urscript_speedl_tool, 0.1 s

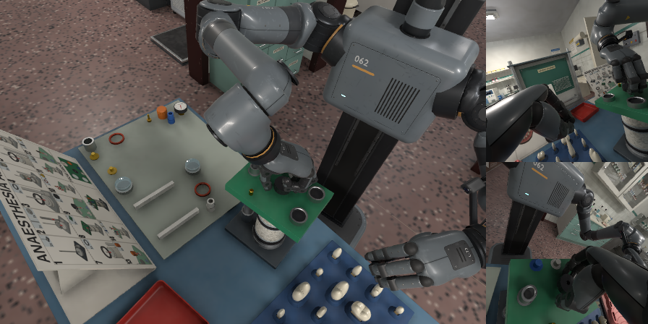R 114 491 351, 1 100 0, 99 -1 14, 38, tips 17 20 124, 26 74 125, 6 74 125, -13 40 67. L 260 488 200, -55 82 15, 77 44 46, 0, tips 16 -38 123, 24 -49 124, 6 -50 124, -13 -51 121. Base. Camera 723, 6 77 63, 100 -7 0

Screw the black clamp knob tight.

speedl(in_tool([-0.003, -0.005, 0.001, 0.00, 0.00, 0.00]), a=5) # right
rq_move(178) # right
set_thumb([0.000, 0.012, 0.000]) # right
set_index([-0.001, -0.011, 0.000]) # right
set_middle([0.000, -0.011, 0.000]) # right
set_ring([0.000, 0.000, 0.000]) # right
speedl(in_tool([0.000, 0.000, 0.000, 0.00, 0.00, 0.00]), a=5) # left
rq_move(255) # left
set_thumb([0.000, 0.000, 0.000]) # left
set_index([0.000, 0.000, 0.000]) # left
set_middle([0.000, 0.000, 0.000]) # left
set_ring([0.000, 0.000, 0.000]) # left
set_base([0.000, 0.000, 0.00])
